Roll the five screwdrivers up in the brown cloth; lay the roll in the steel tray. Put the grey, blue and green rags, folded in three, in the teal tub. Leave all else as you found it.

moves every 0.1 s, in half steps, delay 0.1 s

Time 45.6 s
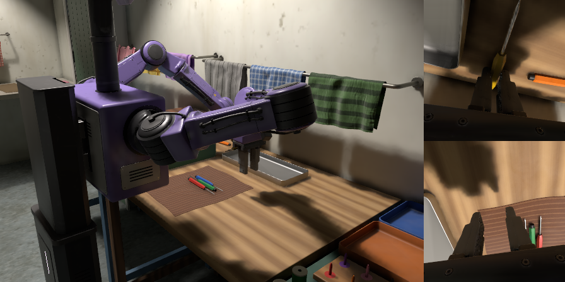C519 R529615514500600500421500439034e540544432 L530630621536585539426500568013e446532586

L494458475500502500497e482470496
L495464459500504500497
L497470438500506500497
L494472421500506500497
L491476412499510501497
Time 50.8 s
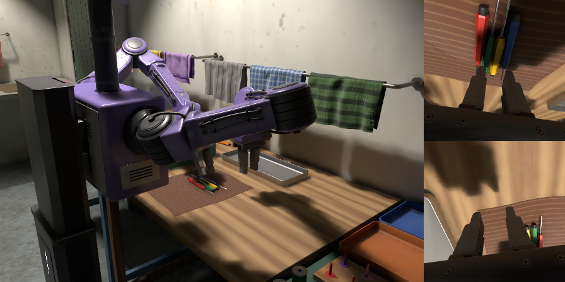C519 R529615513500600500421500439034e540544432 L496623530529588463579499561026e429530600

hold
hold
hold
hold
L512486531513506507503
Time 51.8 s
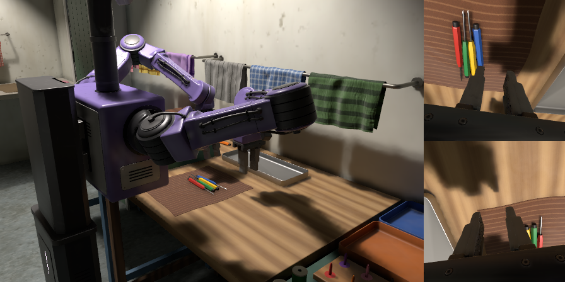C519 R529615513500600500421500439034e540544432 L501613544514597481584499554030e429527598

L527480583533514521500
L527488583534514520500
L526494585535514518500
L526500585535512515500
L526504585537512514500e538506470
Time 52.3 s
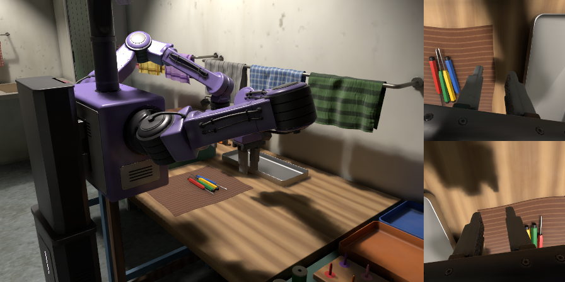C519 R529615513500600500421500439034e540544432 L508610563498600506590499544034e436525591

L525506586537510514503e538510473
L523508585538510515500e539514471
L523510585538512515500
L522512583540512514500
L519512583538512512500
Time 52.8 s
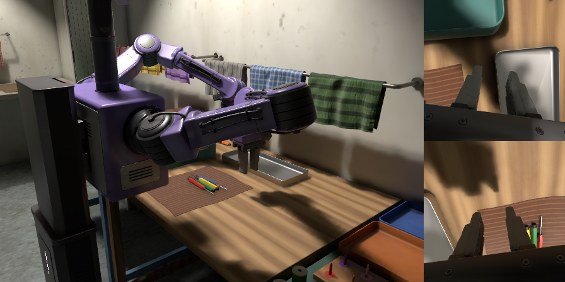C519 R529615513500600500421500439034e540544432 L513611582488593534593499536037e444527584

L515514582538512512500
L512514582537512514503
L509516579534510511500
L506518579531506508500e520530497
L502522581528502503500
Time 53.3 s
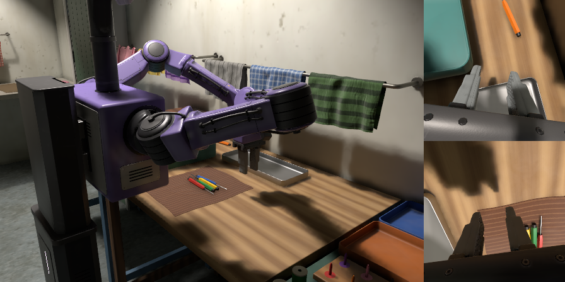C519 R529615513500600500421500439034e540544432 L516614600483579559596500528040e451532579

L499526581525500500500
L495530579523498500500
L493532578521498498500
L491532575521498498500
L491530572521500498500e506534514
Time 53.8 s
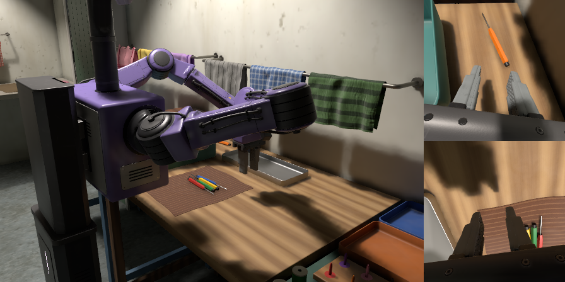C519 R529615513500600500421500439034e540544432 L516621618482566573596495528040e454539580

L488528567518498498500
L486522562513498498500
L486518557507496499500
L486516554
L486514548500496500500
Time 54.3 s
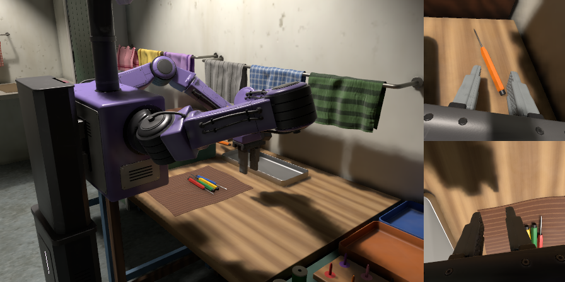C519 R529615513500600500421500439034e540544432 L513626633481558579595491529040e455545583

L485512544
L489508528
hold
hold
hold
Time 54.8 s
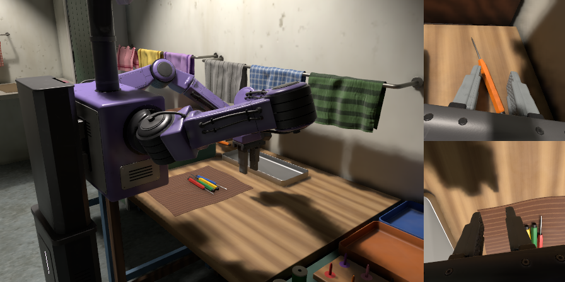C519 R529615513500600500421500439034e540544432 L511628640480558579595492531040e454548586

L499506501499498499500
L499512504494496497500
L497516506493494496500
L497516506491494497500
L496516504494494497500
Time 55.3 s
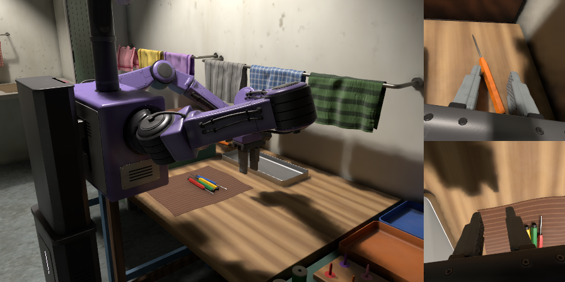C519 R529615513500600500421500439034e540544432 L511630641479561576594491533040e454549587

L497514503494496497500
L499510501
hold
hold
hold
L499508501497500500497
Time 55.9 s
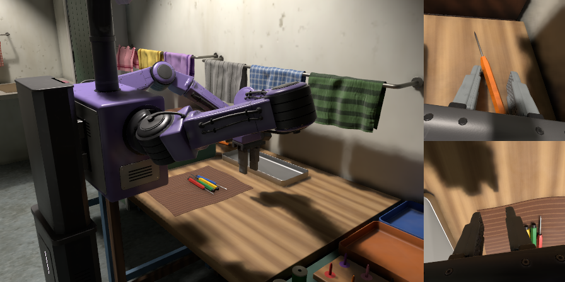C519 R528615513500600500421501439034e540544432 L510632641478563574593491536040e454551587

hold
L500508503499500499497
hold
L503508503500500500497
hold
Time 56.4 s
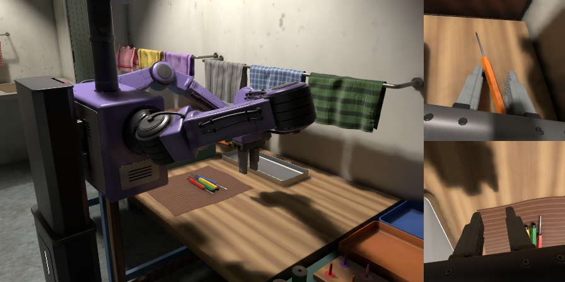C519 R528615513501600500421501439034e540544432 L510632641477564574593491536035e454551588

L503508503499500499497
L503508503500500497500
L504508504500500497497
hold
L504508504500502497497
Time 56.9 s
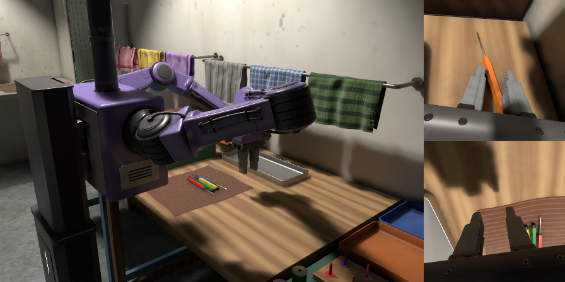C519 R528614513501600500421501439034e540544432 L510632641477564573593492537028e454551588

Le494504509
L504508504500502497497
hold
L504508504500500497497
hold
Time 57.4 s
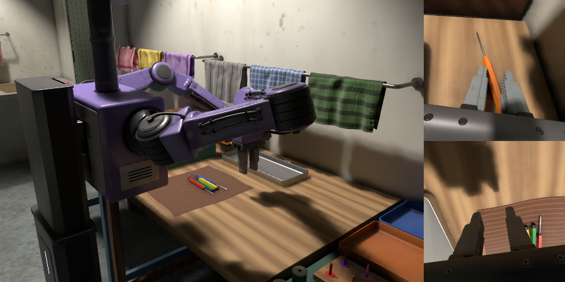C519 R528614513501600500421501439034e540544432 L510632641477564573593492536022e453551588

L504506504501500499497
hold
L503506503500502500497
hold
L501508501499500499497
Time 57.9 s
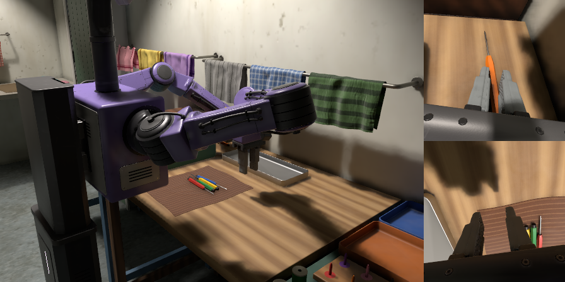C519 R528615513500600500421501439034e540544432 L510632641477563574593491536017e453552588

L500506503499500499500
L500506503499500499497
L500506503500500500497
L500506503500500500497
L499506501500500500497
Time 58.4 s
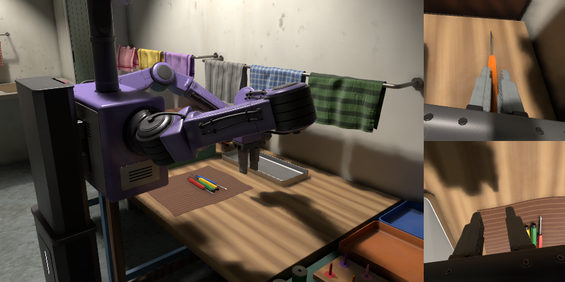C519 R528615513500600500421501439034e540544432 L510632641477564574593491536015e453552588

L499506501497502500497
L499506501499502501497
L499506501500502500497
L500506503500500500500
L500506503500500500497
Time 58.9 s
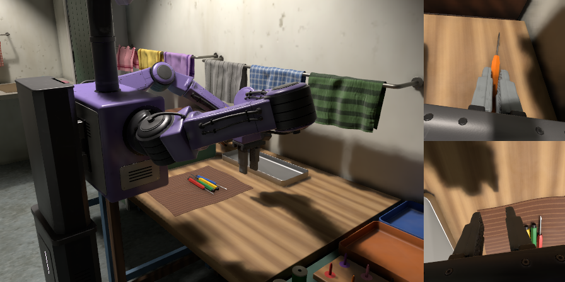C519 R528615513500600500421501439034e540544432 L510632641478564574593491536012e453551588

hold
hold
Le496506507
L500508500e486520523
Le476532536
Le472542540
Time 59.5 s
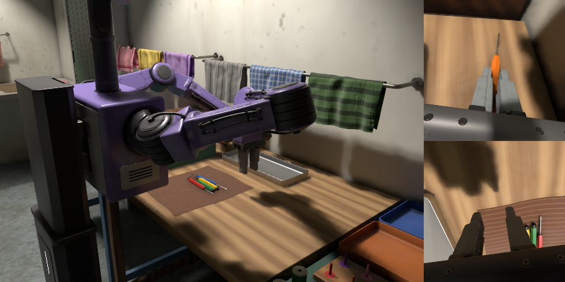C519 R528615513500600500421501439034e540544432 L510632641477563574593491536012e452552589

Le472546537
Le472550534
Le475548528
Re500498500 Le475552526
R508500494 L499500501500502500500e478538520
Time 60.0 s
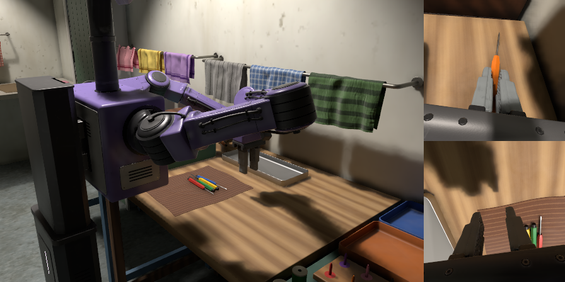C519 R528614513500600500421501439034e540544432 L510632641477563574593491536012e447562597

R524498484 L500488497504504501500e487518513
R537498474 L503476489509506503500e493496507
R541496467 L505466477510508504500e499488501
R542496466 L510466462509508503500
R542496466 L514470446504506501500
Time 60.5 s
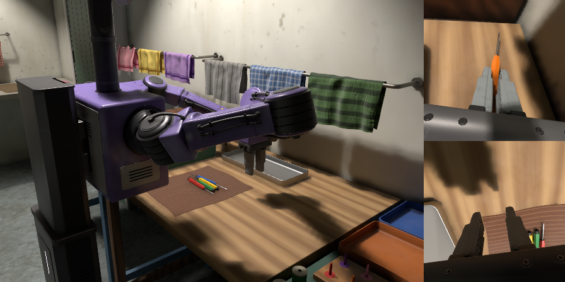C519 R534614510500600500421500439034e539546427 L511629639479560577594491532012e444565600

R542498469 L518474431500506500500
R542498469 L521474419497506500500
R542498469 L522470412494504500500e521478479
R542496466 L522468407490502501500e525482474
R542496466 L520466399486500500500e524478473
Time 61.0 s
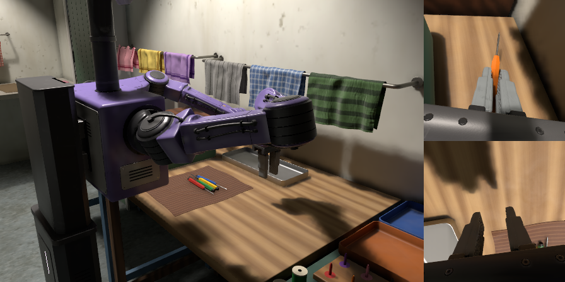C519 R544614501500600500421500439034e537549417 L515621621483560578596491528012e448559596

R542496469 L519466395486500500500e525474469
R542496469 L515472394486500500500
R542496469 L509478397486498500500
R541496467 L501486397489494500500
R542496466 L492490397492490500500
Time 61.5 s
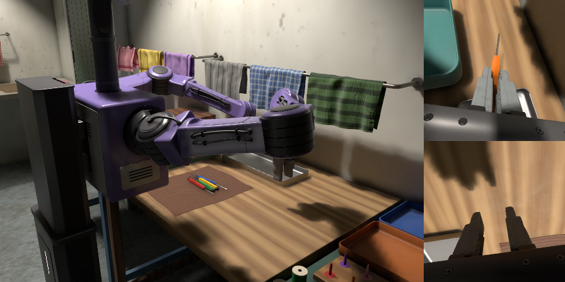C519 R553613495500600500421500439034e535552413 L518615600483568572596494528012e453554590

R534498474 L484494394494488500500e527472453
R521498484 L477496393496486499500e525472452
L470498391496484499500e522470449
L465498393497484500500e521468445
L462498393496484501500e518468442
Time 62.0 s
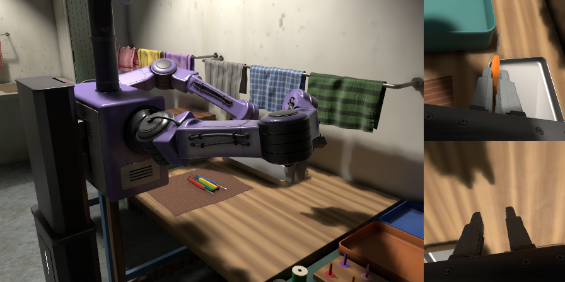C519 R559612490500600500421500439034e533553410 L514614574477571566592495538012e459545577

L462498396496484501500e515472445
L461498403496484499500
L463500410496484499500
L463506415497486500500
L464514420499486501500e512494453
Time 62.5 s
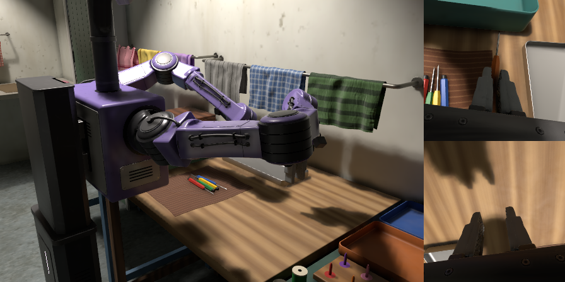C519 R559612490500600500421500439034e533553410 L506613554470573562588496548012e461540567

L464522422499486501500e512502456
L466532427500486500500e515516462
L464538431500488500500e515528473
L464542434500488500500e517544486
L470534448497490500500e514542494
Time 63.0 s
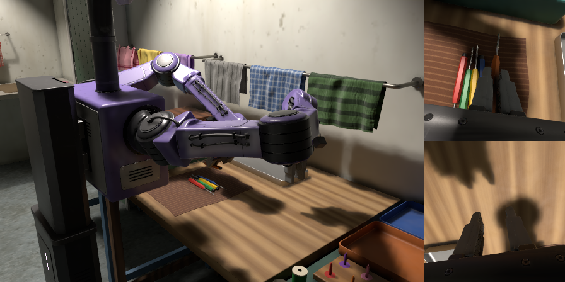C519 R559612490500600500421500439034e533553410 L498619536463573558582496557012e464541557

L481522470e508526497
Le503512503
L499502499500498500500
hold
hold
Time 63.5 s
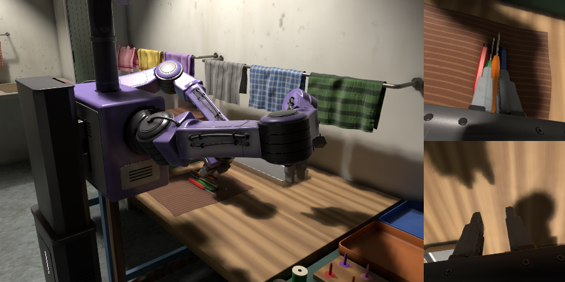C519 R559612490500600500421500439034e533553410 L494624530461573556580497560012e466547556

hold
L500506500
L500514500
L500522500
L500522500
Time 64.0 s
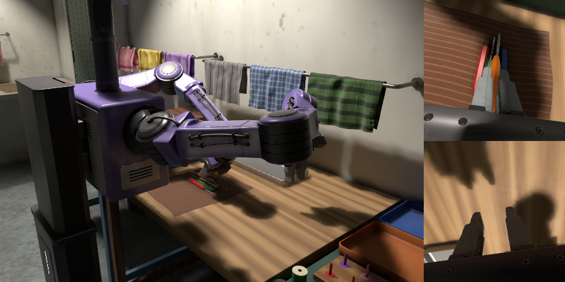C519 R559612490500600500421500439034e533553410 L494625529460573556579496561012e466548556

L500516500
hold
L499502501
hold
hold
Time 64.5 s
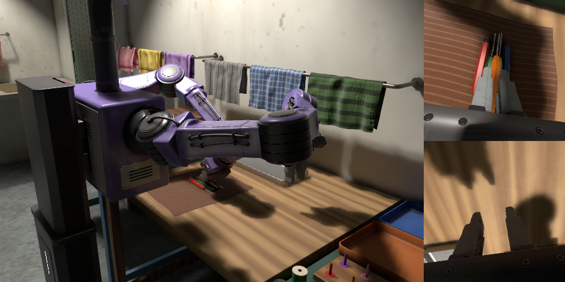C519 R559612490500600500421500439034e533553410 L494628530461573556579496561012e467550556

L500500500500500500508
hold
hold
hold
L500496500499500499503
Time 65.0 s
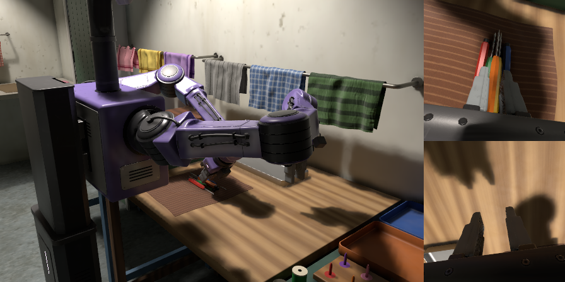C519 R559612490500600500421500439034e533553410 L494628530461573556579496561020e467550556

L501478499496502496500
L503462500490502493500
L504456501487500490500e485474538
L503462506483500489504e482484552
L503472517477500483500
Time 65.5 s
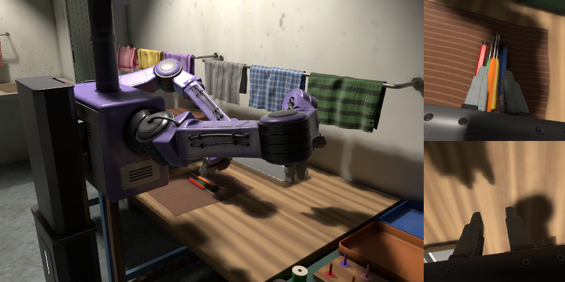C519 R559612490500600500421500439034e533553410 L495622529464578551580496560027e465546560

R496500504 L502480530472500480500
R478504523 L500486545467500479500
R458506546 L500490557466500480503
R445508558e520484542 L500492565467500479500e432536618
R441510563500500500497e522484549 L503496568467500479500e424548611
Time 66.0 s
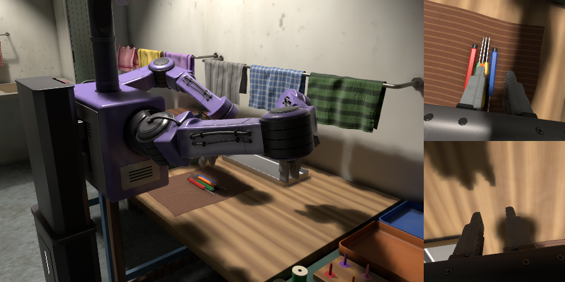C519 R554613496501600500421500439034e536551414 L495617540479593529579499561030e454548586

R441512560500500500497e520484551 L509504568467502476500e420560601
R442512558e517482554 L513514569467502476500e417566590
R444510557 L516524572467500476500e411576578
R445512556 L517530571472500478500
R447512554 L515524551482500485500
